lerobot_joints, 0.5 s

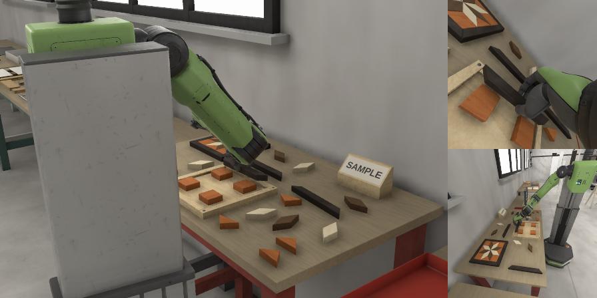R joints 3 40 93 -99 71, 392 -511 61, -22 -7 -97, 20 -98 2, 19, tips 15 31 124, 24 65 125, 6 64 125, -10 43 56. Torso joints 812. Base. Camera -992 160 683, 86 -38 -34, -42 -91 -4
{"j1.pos": 3.3, "j2.pos": 40.2, "j3.pos": 92.9, "j4.pos": -98.7, "j5.pos": 70.9, "grip.pos": 20, "thumb_x.pos": 15.0, "thumb_y.pos": 30.5, "thumb_z.pos": 123.9, "index_x.pos": 23.8, "index_y.pos": 64.6, "index_z.pos": 125.1, "middle_x.pos": 6.2, "middle_y.pos": 64.4, "middle_z.pos": 125.0, "ring_x.pos": -9.9, "ring_y.pos": 43.2, "ring_z.pos": 55.9, "t1.pos": 811.8, "forward.pos": 0.0, "left.pos": 0.0, "turn_left.pos": 0.0}

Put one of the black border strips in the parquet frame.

{"j1.pos": 3.6, "j2.pos": 39.9, "j3.pos": 91.6, "j4.pos": -97.9, "j5.pos": 71.8, "grip.pos": 4, "thumb_x.pos": 15.4, "thumb_y.pos": 42.8, "thumb_z.pos": 120.6, "index_x.pos": 22.7, "index_y.pos": 58.9, "index_z.pos": 123.1, "middle_x.pos": 6.1, "middle_y.pos": 57.8, "middle_z.pos": 122.1, "ring_x.pos": -9.9, "ring_y.pos": 43.3, "ring_z.pos": 55.9, "t1.pos": 811.9, "forward.pos": 0.2, "left.pos": 0.0, "turn_left.pos": 0.0}
